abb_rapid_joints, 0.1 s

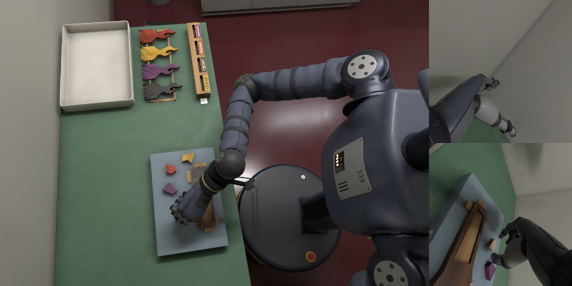R joints 50 15 -63 111 26 -73 -14, 520 65 65, 59 -12 -80, 21 98 0, 23, tips 15 20 125, 15 74 125, 6 43 74, -10 41 66, -22 39 59. L joints 28 31 9 143 7 -92 102, 509 341 348, 93 -30 -19, -32 -94 -8, 96, tips 15 12 123, 21 -106 124, 4 -106 125, -13 -107 122, -28 -104 102. Torso joints 635. Base. Camera 477 187 906, -6 -35 -93, -100 -1 7
T_ROB_R: MoveAbsJ [50.4,15.4,-63.3,110.7,25.9,-73.0,-13.8], vmax, fine, tool0;
T_ROB_R: g_MoveTo 23.2;
T_ROB_R: Set_thumb [15.3,20.2,124.7];
T_ROB_R: Set_index [15.1,73.5,125.5];
T_ROB_R: Set_middle [6.3,43.4,74.3];
T_ROB_R: Set_ring [-9.8,40.6,65.9];
T_ROB_R: Set_little [-21.6,39.5,59.5];
T_ROB_L: MoveAbsJ [27.7,31.3,9.1,143.4,6.9,-92.2,101.9], vmax, fine, tool0;
T_ROB_L: g_MoveTo 96.0;
T_ROB_L: Set_thumb [15.0,12.0,123.1];
T_ROB_L: Set_index [21.1,-105.6,124.2];
T_ROB_L: Set_middle [4.0,-106.2,125.3];
T_ROB_L: Set_ring [-12.6,-106.9,121.5];
T_ROB_L: Set_little [-28.2,-104.4,102.2];
Set_torso [635.0];
Set_base [0.0,0.0,0.0];

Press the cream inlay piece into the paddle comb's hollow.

T_ROB_R: MoveAbsJ [49.4,15.6,-63.8,109.5,24.9,-71.2,-14.2], vmax, fine, tool0;
T_ROB_R: g_MoveTo 17.0;
T_ROB_R: Set_thumb [15.3,25.2,124.7];
T_ROB_R: Set_index [15.1,68.5,125.5];
T_ROB_R: Set_middle [6.5,43.5,74.5];
T_ROB_R: Set_ring [-9.9,40.6,66.0];
T_ROB_R: Set_little [-21.4,39.5,59.5];
T_ROB_L: MoveAbsJ [27.7,31.3,9.1,143.5,7.0,-92.2,101.9], vmax, fine, tool0;
Set_base [0.1,0.0,0.0];
